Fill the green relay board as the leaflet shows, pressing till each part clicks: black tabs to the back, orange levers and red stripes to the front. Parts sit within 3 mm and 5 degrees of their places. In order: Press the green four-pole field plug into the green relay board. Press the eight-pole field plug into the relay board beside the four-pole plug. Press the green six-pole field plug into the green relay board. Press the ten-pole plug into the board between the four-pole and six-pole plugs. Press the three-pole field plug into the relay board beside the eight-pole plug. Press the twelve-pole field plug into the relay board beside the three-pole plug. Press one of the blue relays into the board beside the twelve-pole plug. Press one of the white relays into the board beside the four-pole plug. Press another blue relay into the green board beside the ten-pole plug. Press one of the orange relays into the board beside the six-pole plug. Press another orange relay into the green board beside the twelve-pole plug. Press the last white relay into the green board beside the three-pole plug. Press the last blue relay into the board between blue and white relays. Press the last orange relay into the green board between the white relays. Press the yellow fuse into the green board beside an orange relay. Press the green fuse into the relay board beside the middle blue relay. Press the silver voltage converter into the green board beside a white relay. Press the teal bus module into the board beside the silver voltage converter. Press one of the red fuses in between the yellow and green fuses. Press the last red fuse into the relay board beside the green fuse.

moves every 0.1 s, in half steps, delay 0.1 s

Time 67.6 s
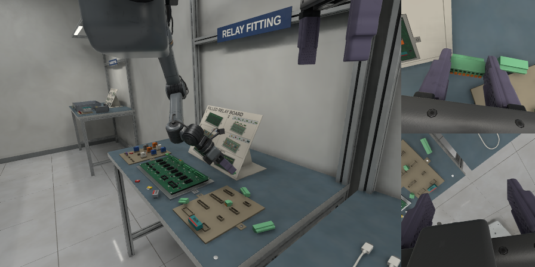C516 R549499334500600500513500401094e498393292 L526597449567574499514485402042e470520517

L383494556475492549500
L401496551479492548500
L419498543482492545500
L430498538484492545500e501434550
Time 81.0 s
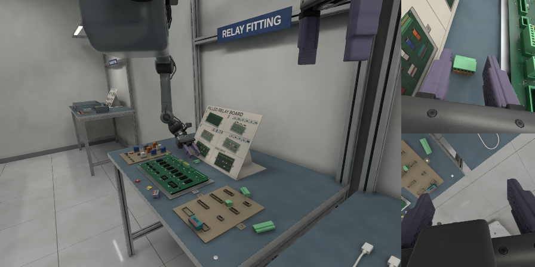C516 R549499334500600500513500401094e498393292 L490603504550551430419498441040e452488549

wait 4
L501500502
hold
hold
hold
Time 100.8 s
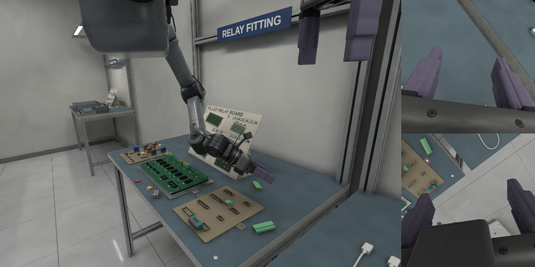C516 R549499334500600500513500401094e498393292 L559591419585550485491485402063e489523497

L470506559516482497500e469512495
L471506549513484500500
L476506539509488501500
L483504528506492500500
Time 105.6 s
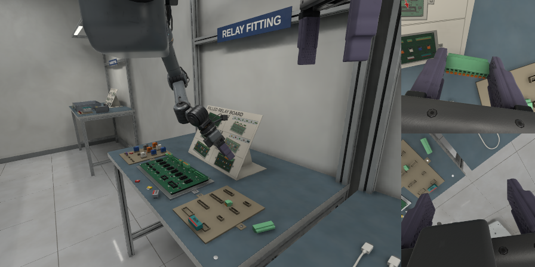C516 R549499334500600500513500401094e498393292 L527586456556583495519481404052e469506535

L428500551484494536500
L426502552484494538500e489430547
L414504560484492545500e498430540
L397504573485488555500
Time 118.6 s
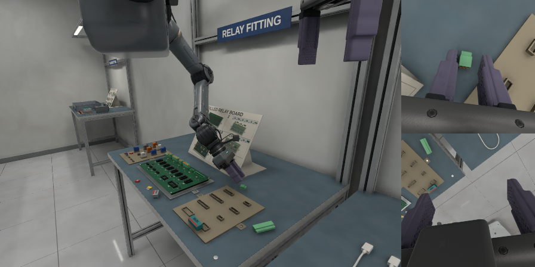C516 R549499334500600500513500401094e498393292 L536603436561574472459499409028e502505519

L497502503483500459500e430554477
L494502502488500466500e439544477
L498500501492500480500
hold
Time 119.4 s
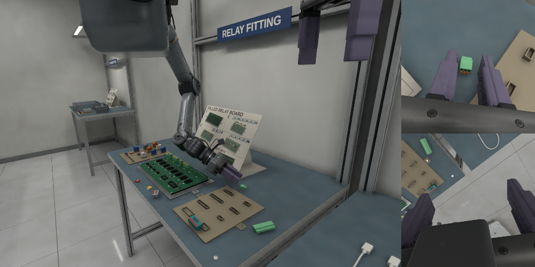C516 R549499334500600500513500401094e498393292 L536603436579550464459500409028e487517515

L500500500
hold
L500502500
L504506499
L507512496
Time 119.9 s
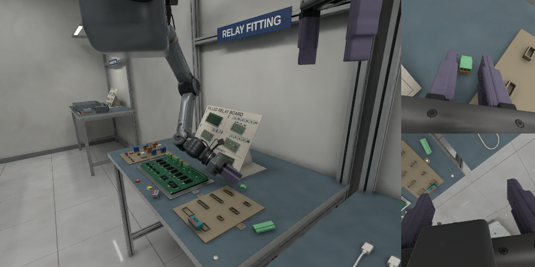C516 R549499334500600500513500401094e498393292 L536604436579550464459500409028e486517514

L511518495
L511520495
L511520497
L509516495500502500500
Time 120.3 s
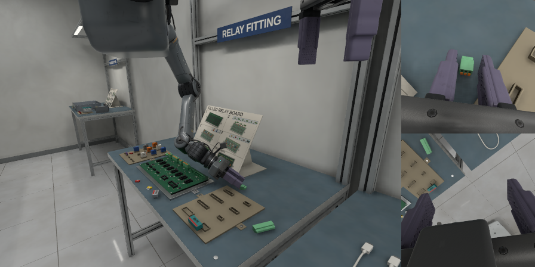C516 R549499334500600500513500401094e498393292 L538607435579550464459500409028e487518512

L505510496
L502506499501500502472
hold
hold
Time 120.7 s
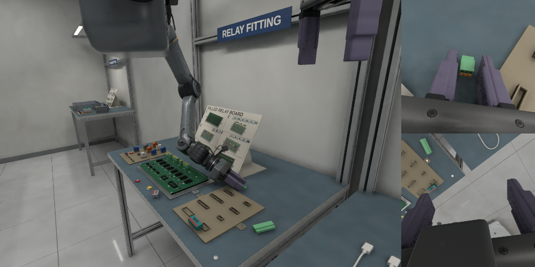C516 R549499334500600500513500401094e498393292 L539610435578550464458500409028e487519510

hold
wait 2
L500498500
L500490500
L494480506498498507500
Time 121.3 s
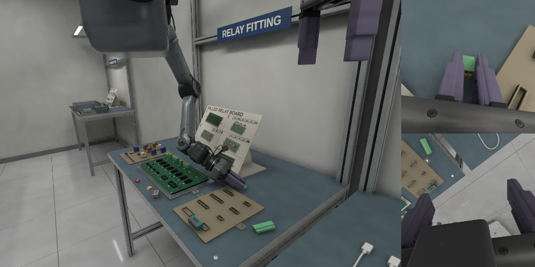C516 R549499334500600500513500401094e498393292 L539609435578550464458500409016e487519510

L479472515492496521500
L464468526484492538500
L447474537478488557500
L433482541477486568500
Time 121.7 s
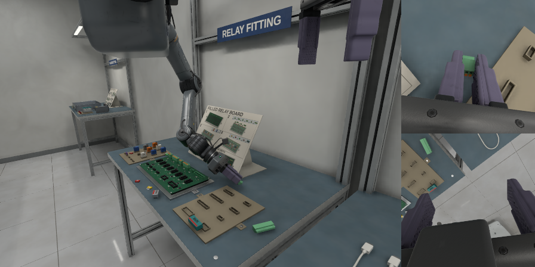C516 R549499334500600500513500401094e498393292 L534604438571560463463488408016e488512521

L430486544480484571500e499422578
L431490542484480570500e502432560
L433494541489478568500e503444543
L431496542495478566500e507456529
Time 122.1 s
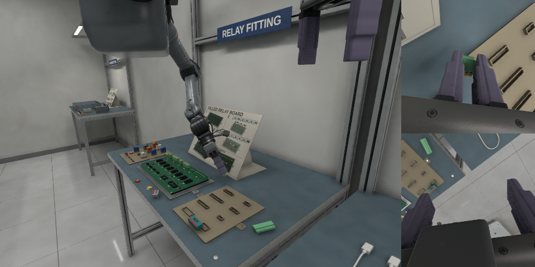C516 R549499334500600500513500401094e498393292 L520600447539583459489460409016e487497538

L434494543499476567500
L432494546506474567500
L429496549510474568500
L429502549515472569500
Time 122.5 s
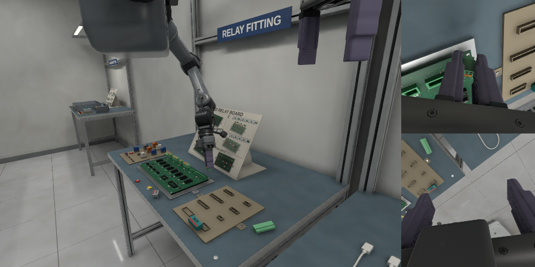C516 R549499334500600500513500401094e498393292 L505599457502592462526463411016e488489543

L432506546518472566500
L443508538519478555500
L461510524514486538500
L481510512506492521500
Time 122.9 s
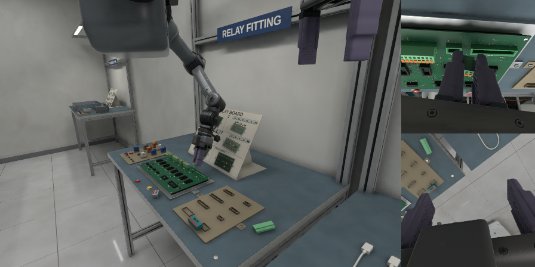C516 R549499334500600500513500401094e498393292 L490599466466589470555492417016e492489540

hold
hold
hold
L500504500
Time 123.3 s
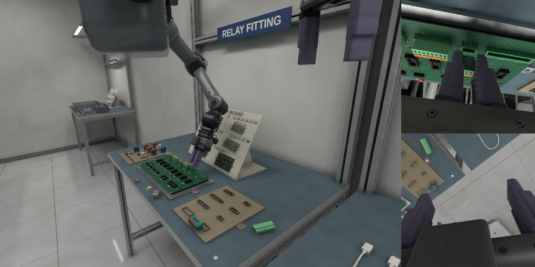C516 R549499334500600500513500401094e498393292 L488601468459586471558500418016e494491539

L500508500
L498512499
L498516499
L500518500
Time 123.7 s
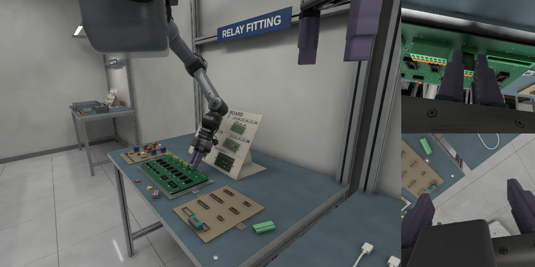C516 R549499334500600500513500401094e498393292 L488603468459586471558500418016e494492538

L498518501
L498518501
L498518501502500499500e508506491
hold
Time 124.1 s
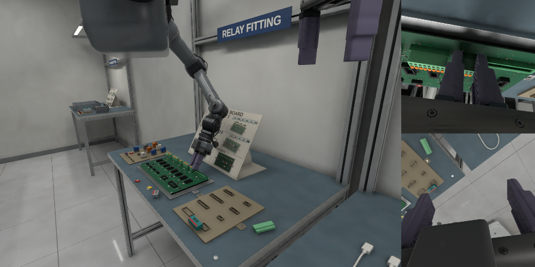C516 R549499334500600500513500401094e498393292 L488605468458586470558500418016e494493537

hold
L498506499
L498500499
L498498501
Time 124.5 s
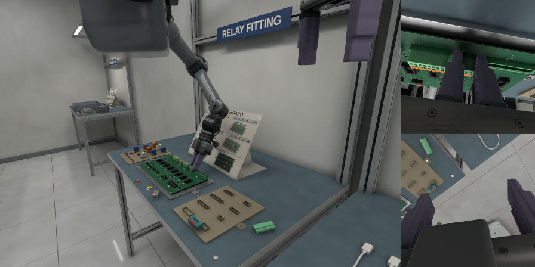C516 R549499334500600500513500401094e498393292 L488605468458586471558500418016e495493536

hold
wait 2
L498498501500500500510
L498498501500500500508
hold
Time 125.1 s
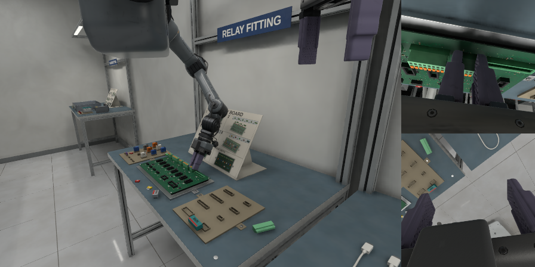C516 R549499334500600500513500401094e498393292 L488605468460587471558500419016e495492537

hold
L502500499
hold
L502496501
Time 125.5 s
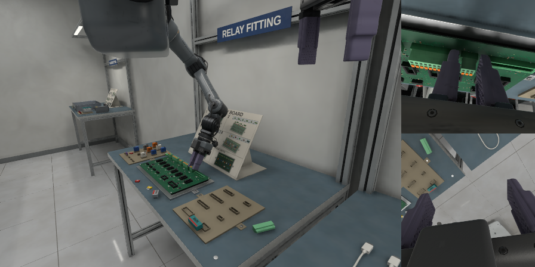C516 R549499334500600500513500401094e498393292 L488604468459587471558500418024e495492537

L505486503
L513474500498502499500
L522464496494506495500
L534466473483518484508
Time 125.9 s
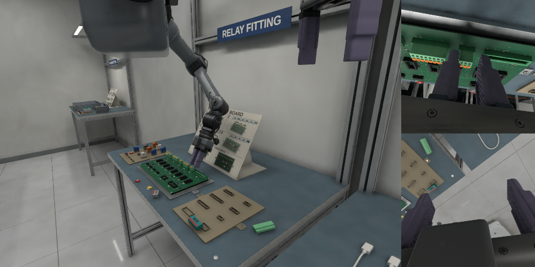C516 R549499334500600500513500401094e498393292 L490600468460587470557498418024e495491538

L546476438468532472500
L556488410461542462526
L562496395457546455500
L558500397458546452540e526518469
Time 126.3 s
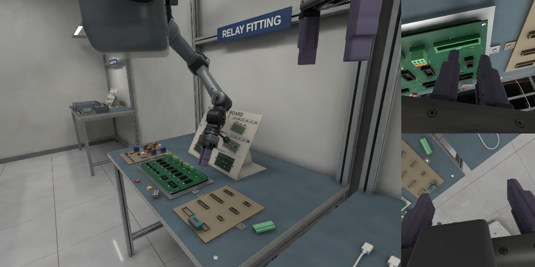C516 R549499334500600500513500401094e498393292 L501596453471586458529466410024e497490537

L554504404464542450500
L552506411468538451540
L547508415471534454536
L546508419476532455522
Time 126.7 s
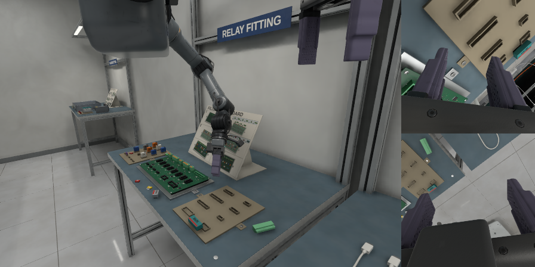C516 R549499334500600500513500401094e498393292 L513597432486581443484441421057e503494530

L546506423477530453500
L545506421479528450500
L546508419482528447500
L551512413483528443500e521528439
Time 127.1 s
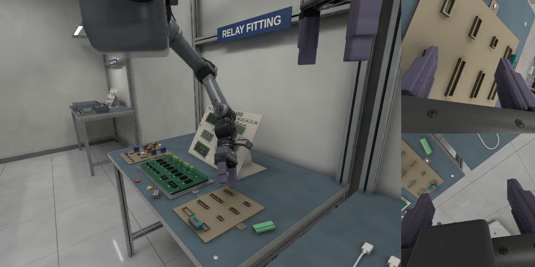C516 R549499334500600500513500401094e498393292 L523598414499573431445442440072e506500521

L556514408483530436500
L556516403485530431500
L558518401487528429500
L549516414489522436500
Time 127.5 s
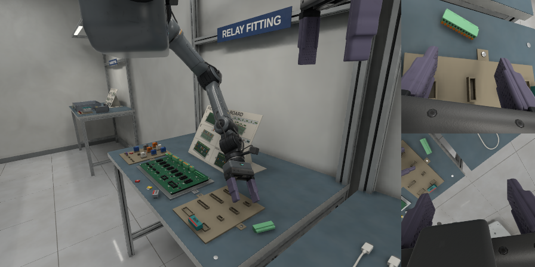C516 R549499334500600500513500401094e498393292 L535601393515560421411473463072e511507505

L534512440494514454500
L519508467496508474500
L507504489498502488500
hold
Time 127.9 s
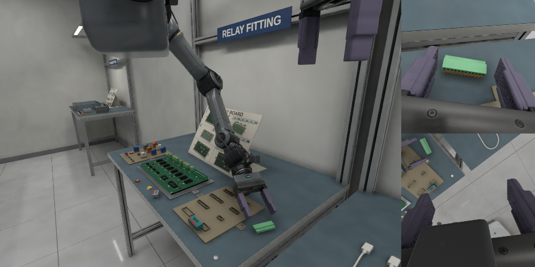C516 R549499334500600500513500401094e498393292 L542603381523550417404500473072e510513489

L499500502
hold
L502502499
L501508498
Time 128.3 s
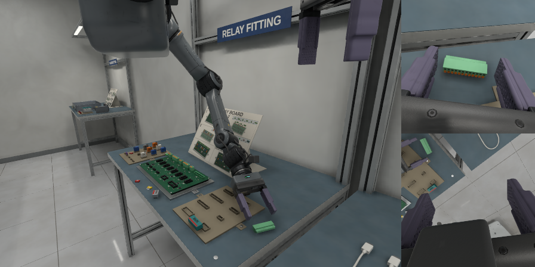C516 R549499334500600500513500401094e498393292 L542603381524550417404501472072e510513489

L502514493
L503518489
L503520489
L501520491
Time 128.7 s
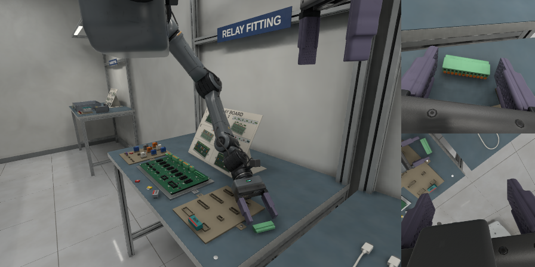C516 R549499334500600500513500401094e498393292 L543606379524550417404501472072e509515486

L502516493
L503510495
L501506498501500502460
L499502498501500502460
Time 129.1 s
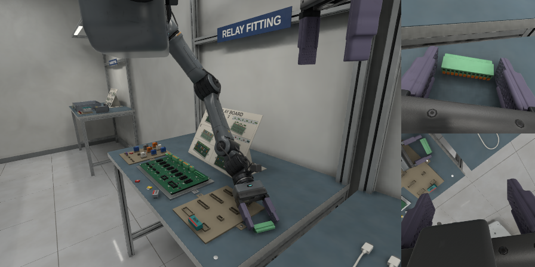C516 R549499334500600500513500401094e498393292 L543609378524550417404500472072e507516482

L500500500500500500460
hold
L501500502500500500460
L501500502500500500490
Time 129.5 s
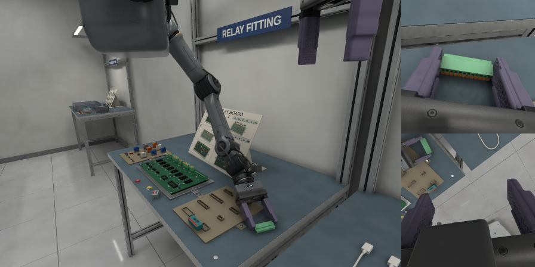C516 R549499334500600500513500401094e498393292 L543609378524550417404500472062e507516481

L499496502500500500490
L498486501501500502490
L493476512502496512500
L483464532504490526500
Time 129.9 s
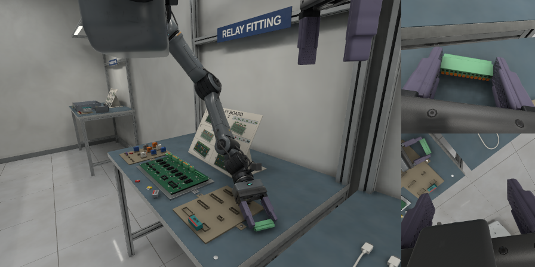C516 R549499334500600500513500401094e498393292 L543607378523551417404498472062e508516483

L467460558507484544500
L454464577508476562500
L448472585511472570500
L447478585513472569500
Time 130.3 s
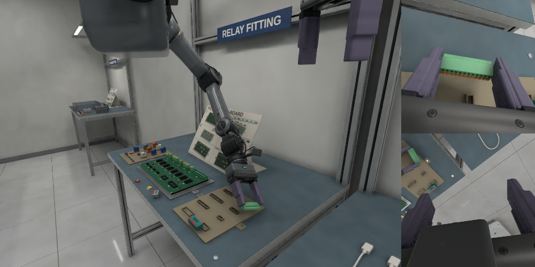C516 R549499334500600500513500401094e498393292 L535599392514563423417465457062e510509501

L451484580515472564500
L456492574517472557500e496472547
L456496570518472553500
L458498567519472549500
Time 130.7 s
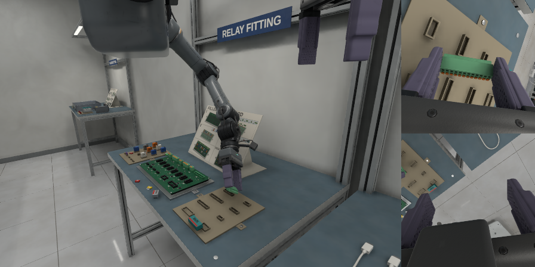C516 R549499334500600500513500401094e498393292 L524596410498574433451441436062e509502515

L458498567520472546500
L460496569522470546500
L459498571527466546500
L456500574530464545500
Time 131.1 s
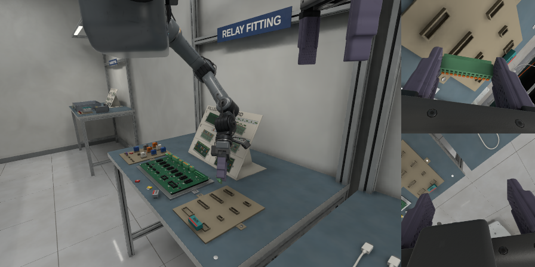C516 R549499334500600500513500401094e498393292 L515595425485581444490442419062e506498523

L450504582533460546500
L448508589538456549500
L446514590542456548500e494490514
L450522584543456544500
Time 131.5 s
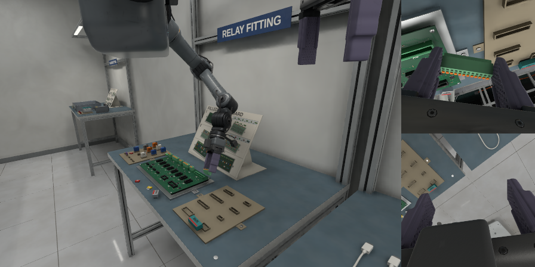C516 R549499334500600500513500401094e498393292 L504596444470586459534470411062e502496529

L460524569535464533500
L474520544523478520500
L487512521512490511500
hold
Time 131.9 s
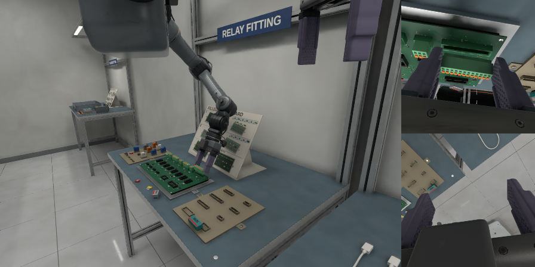C516 R549499334500600500513500401094e498393292 L497601457460587471558499418062e500496531

hold
L498500501
hold
L500502500498500501500
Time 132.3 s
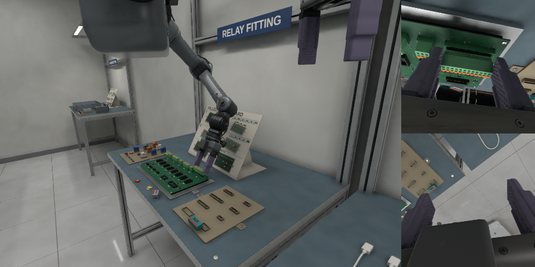C516 R549499334500600500513500401094e498393292 L496601457459587471558500419062e500496530

L501504498497500503500
L501508498497500505500
L500512500
L500514500499500502500
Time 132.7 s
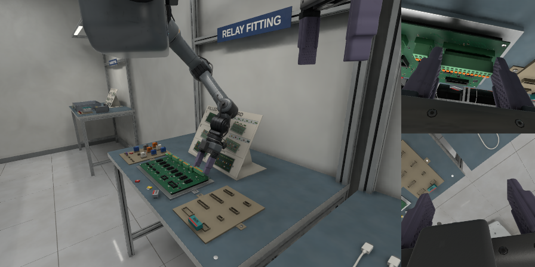C516 R549499334500600500513500401094e498393292 L496602457457585470558500419062e501497529

L500516500
L500518500
L498518501
L498516501
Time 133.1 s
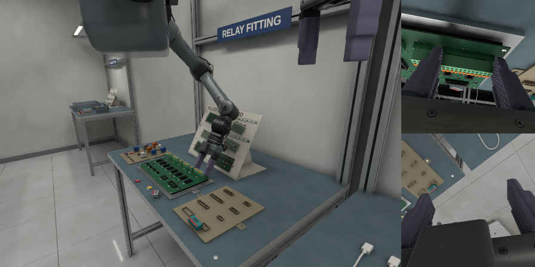C516 R549499334500600500513500401094e498393292 L497604457455584468558500419062e501498528

hold
L498510501
L498502501
L498500501
hold
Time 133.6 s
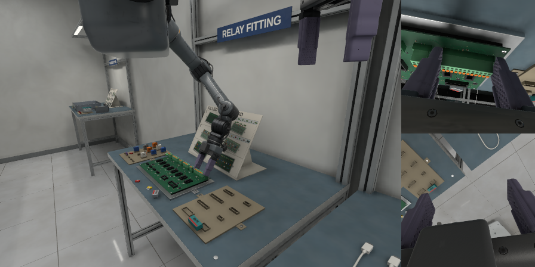C516 R549499334500600500513500401094e498393292 L497604457456584469558500419062e501498528

hold
L500500500500500500510
L500500500500500500509
hold
hold
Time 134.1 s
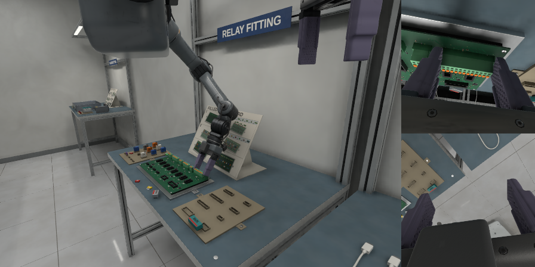C516 R549499334500600500513500401094e498393292 L496604457457585469558500419064e501498528

hold
hold
L501494502
L503486503
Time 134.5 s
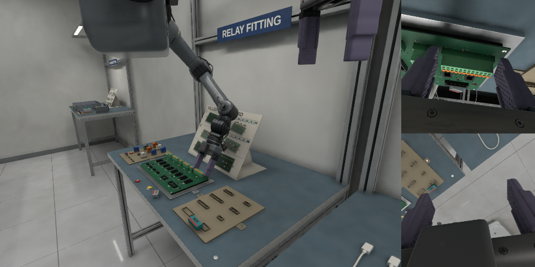C516 R549499334500600500513500401094e498393292 L496604457456585469558500419071e501498528

L505476511
L504464522501500498500
L490464543505500494493
L466474567508500491500
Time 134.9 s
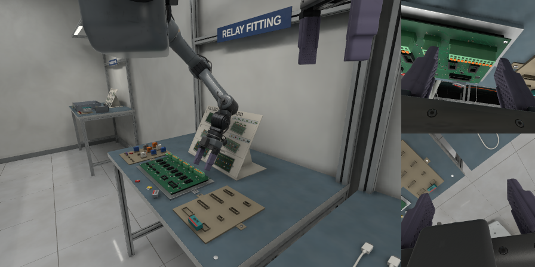C516 R549499334500600500513500401094e498393292 L497598460458586470558500419071e500494532

L446486583509500487475
L433492596510500484500
L428498599510500484460
L428502601510500484473e413442551
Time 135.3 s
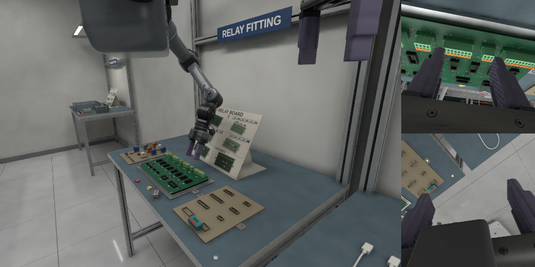C516 R549499334500600500513500401094e498393292 L485595480467591476558500419050e486485546

L428504601512500484482e415438543
L428504601512500484500
L426506600512500484500
L428506599512500484500
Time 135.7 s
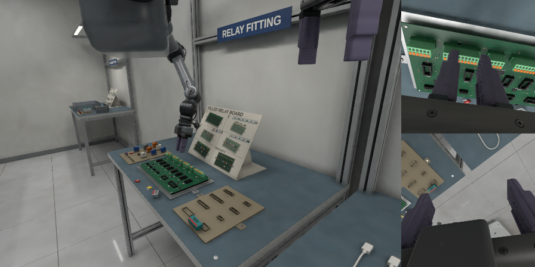C516 R549499334500600500513500401094e498393292 L469596502478596485558500419024e466471556

L430508601512500484500
L429512603511502482500
L430514599511502482500
L433514596512500484500
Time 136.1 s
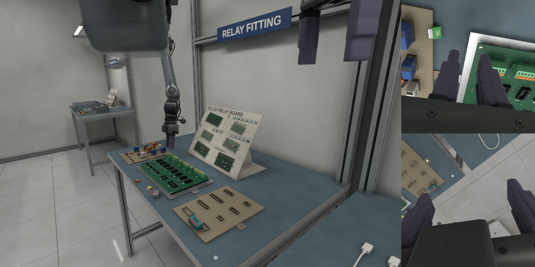C516 R549499334500600500513500401094e498393292 L453598525491599494557500418024e451459559

L447512579509500487500
L464510553505500490500
L480506529505500494500
L493502511
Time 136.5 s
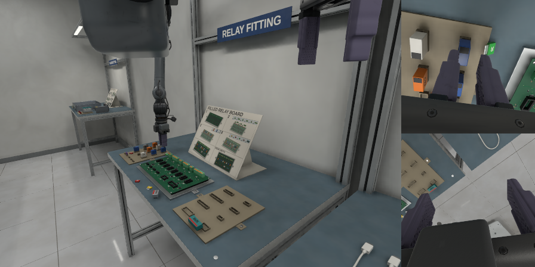C516 R549499334500600500513500401094e498393292 L442600540499600499557500418024e447456558

hold
hold
hold
L500506500
L500512500
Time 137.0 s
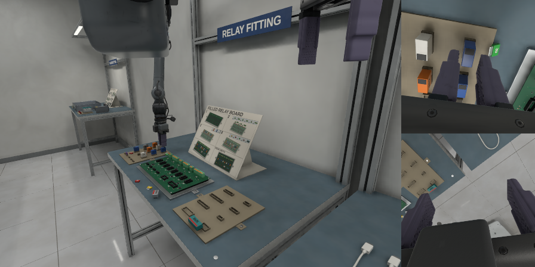C516 R549499334500600500513500401094e498393292 L442600541500600500557500418024e447457558

L498520499
L498528499500498500500
L499528498
L499522498
